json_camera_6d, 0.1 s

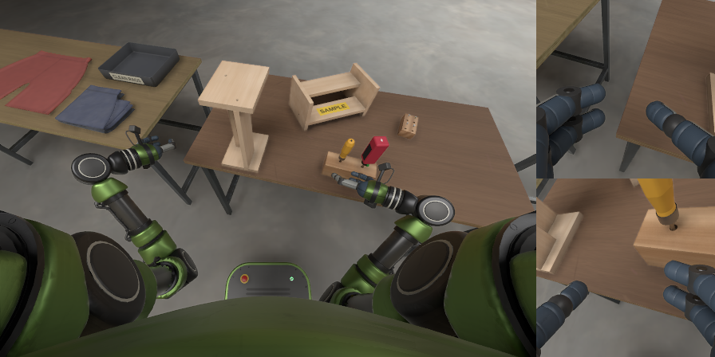R 257 -5 647, -37 -36 86, 91 5 41, 63, tips 0 -41 145, 12 40 147, -12 39 147. L -368 -129 682, 1 -48 88, 100 0 -1, 33, tips 0 26 145, 12 -25 147, -12 -24 146. Base. Head 0 60. Camera 700, 0 -50 -87
{"right": {"position": [0.257, -0.005, 0.647], "rotation": [0.188, -0.933, -0.306, 0.909, 0.048, 0.414], "gripper": 0.063, "thumb": [0.000, -0.041, 0.145], "index": [0.012, 0.040, 0.147], "middle": [-0.012, 0.039, 0.147]}, "left": {"position": [-0.368, -0.129, 0.682], "rotation": [-0.003, -0.877, -0.481, 1.000, 0.001, -0.007], "gripper": 0.033, "thumb": [0.000, 0.026, 0.145], "index": [0.012, -0.025, 0.147], "middle": [-0.012, -0.024, 0.146]}, "base": [0.000, 0.000, 0.000], "head": [0.000, 1.050]}

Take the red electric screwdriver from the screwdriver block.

{"right": {"position": [0.312, -0.014, 0.632], "rotation": [0.176, -0.854, -0.490, 0.949, 0.015, 0.315], "gripper": 0.064, "thumb": [0.000, -0.041, 0.145], "index": [0.012, 0.040, 0.147], "middle": [-0.012, 0.040, 0.147]}, "left": {"position": [-0.368, -0.129, 0.682], "rotation": [-0.004, -0.878, -0.479, 1.000, 0.000, -0.007], "gripper": 0.034, "thumb": [0.000, 0.026, 0.145], "index": [0.012, -0.025, 0.146], "middle": [-0.012, -0.025, 0.146]}, "base": [0.000, 0.000, 0.000], "head": [-0.002, 1.051]}
